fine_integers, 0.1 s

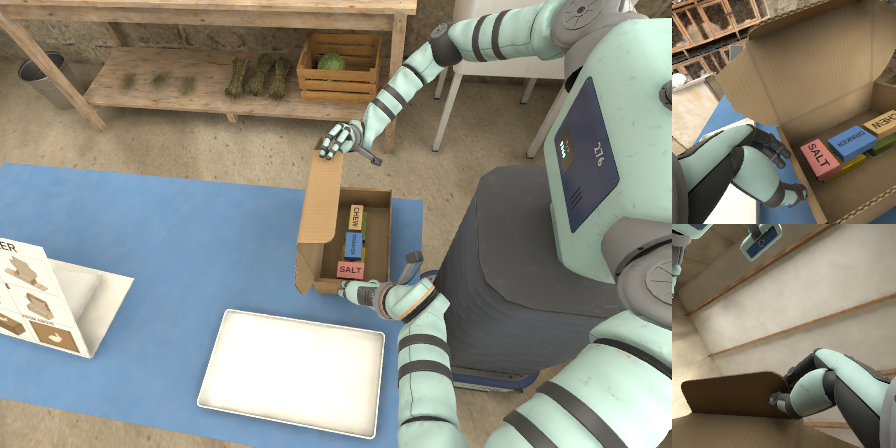R 481 -89 1031, 36 93 10, -8 -8 99, 0, tips 14 34 104, 18 44 106, 3 43 106. L 389 129 886, 2 -43 -90, -99 -10 3, 34, tips 13 -16 105, 18 -65 106, 3 -60 105. Base. Camera 357 384 1616, 13 -47 -87, -99 -14 -7
48146,-8926,103113,3199,18931,20835,0,1365,3384,10367,1834,4387,10605,314,4269,10606,38923,12915,88563,20814,-18645,4415,3374,1271,-1582,10476,1791,-6481,10587,342,-5950,10495,0,0,0

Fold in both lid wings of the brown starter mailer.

48235,-8771,101870,1536,17982,20468,0,1221,5549,9330,1537,2426,9616,377,3427,10192,38704,12599,87807,20780,-18641,4276,2925,1171,-1598,10487,1789,-5527,10438,345,-5967,10492,-1,-10,1
